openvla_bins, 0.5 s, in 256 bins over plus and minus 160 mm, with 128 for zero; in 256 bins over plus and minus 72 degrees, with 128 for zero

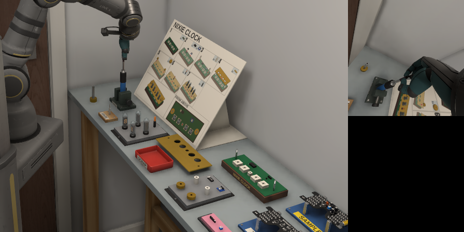R -164 -189 1844, -6 88 46, -9 -47 88, 1, tips 15 29 91, 15 48 92, 5 37 62. Camera 1659, 6 -89 -46

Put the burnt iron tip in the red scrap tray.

129 120 124 128 128 128 1 127 129 127 128 126 127 128 128 126
